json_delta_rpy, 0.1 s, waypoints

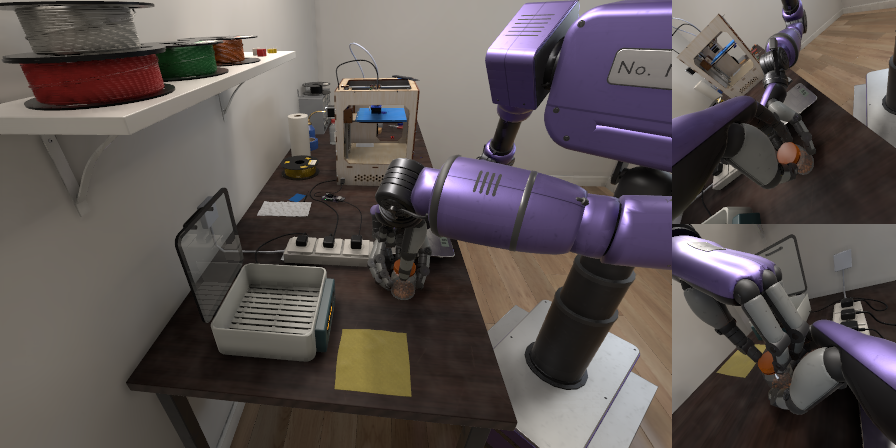R 541 -331 779, 53 63 -57, 77 -64 0, 59, tips 26 40 217, 42 125 219, 11 125 219, -17 71 108, -37 70 97. L 547 -325 849, -1 0 -100, 75 66 0, 47, tips 24 -44 217, 42 -117 219, 11 -118 219, -17 -71 106, -37 -70 96. Camera 1119 126 1420, -51 -68 -53, -79 62 -3

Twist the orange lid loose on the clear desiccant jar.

{"right": {"position": {"x": 0.1, "y": 0.4, "z": 0.0}, "rotation": {"roll": -0.2, "pitch": -0.2, "yaw": -1.3}, "grip": 0.27, "thumb": {"thumb_x": 3.1, "thumb_y": 34.2, "thumb_z": -8.8}, "index": {"index_x": -2.1, "index_y": -19.7, "index_z": -4.2}, "middle": {"middle_x": -0.7, "middle_y": -18.8, "middle_z": -6.0}, "ring": {"ring_x": 0.1, "ring_y": 1.2, "ring_z": -6.5}, "little": {"little_x": 0.1, "little_y": 1.3, "little_z": -5.3}}, "left": {"position": {"x": 0.4, "y": -0.1, "z": 0.6}, "rotation": {"roll": -0.5, "pitch": -0.2, "yaw": 18.2}, "grip": 0.19, "thumb": {"thumb_x": 5.6, "thumb_y": -34.4, "thumb_z": -9.5}, "index": {"index_x": -2.9, "index_y": 18.3, "index_z": -4.9}, "middle": {"middle_x": -0.5, "middle_y": 18.4, "middle_z": -6.2}, "ring": {"ring_x": 0.0, "ring_y": -1.0, "ring_z": -5.0}, "little": {"little_x": 0.0, "little_y": -1.0, "little_z": -4.0}}}
